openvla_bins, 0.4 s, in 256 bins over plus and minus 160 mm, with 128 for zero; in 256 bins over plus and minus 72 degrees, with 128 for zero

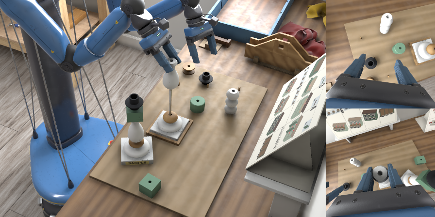R 30 -142 1497, 56 79 27, -54 59 -60, 39. L 158 -200 1757, 28 89 36, -79 43 -44, 78. Base. Camera 1267, 1 -71 -70

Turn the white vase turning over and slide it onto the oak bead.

128 172 172 128 128 128 79 128 128 128 128 128 128 212 128 128 128
